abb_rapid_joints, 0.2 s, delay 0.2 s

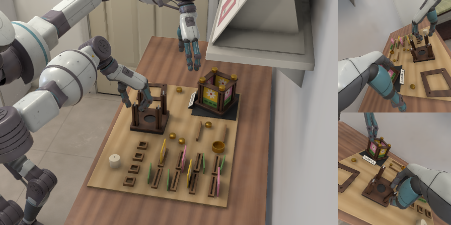R joints 144 14 -88 114 71 -83 85, 607 211 121, 0 4 -100, 95 31 1, 28, tips 21 34 153, 34 82 155, 9 83 154. L joints 24 102 25 98 125 -69 -33, 653 514 166, 0 -2 -100, -72 70 -1, 119, tips 21 14 152, 30 -130 154, 6 -130 154. Torso joints 284. Base. Camera 1351 -858 1114, -39 68 -62, 87 49 0
T_ROB_R: MoveAbsJ [143.7,14.4,-87.6,114.2,71.3,-82.5,85.4], vmax, fine, tool0;
T_ROB_R: g_MoveTo 28.5;
T_ROB_R: Set_thumb [21.1,33.6,153.5];
T_ROB_R: Set_index [34.2,82.4,154.9];
T_ROB_R: Set_middle [9.2,82.5,154.3];
T_ROB_L: MoveAbsJ [24.0,102.5,24.6,97.6,124.5,-68.5,-33.2], vmax, fine, tool0;
T_ROB_L: g_MoveTo 119.0;
T_ROB_L: Set_thumb [21.4,13.5,151.9];
T_ROB_L: Set_index [29.9,-129.6,153.6];
T_ROB_L: Set_middle [5.8,-130.1,154.5];
Set_torso [284.0];
Set_base [0.0,0.0,0.0];

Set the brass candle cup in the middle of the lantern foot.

T_ROB_R: MoveAbsJ [145.3,13.3,-86.4,104.8,74.6,-81.6,76.9], vmax, fine, tool0;
T_ROB_R: g_MoveTo 42.6;
T_ROB_R: Set_thumb [21.1,25.5,153.5];
T_ROB_R: Set_index [33.9,90.6,154.9];
T_ROB_R: Set_middle [9.3,90.7,154.3];
T_ROB_L: MoveAbsJ [23.6,102.7,24.6,97.4,124.8,-68.3,-33.4], vmax, fine, tool0;
Set_base [-0.1,0.1,0.0];
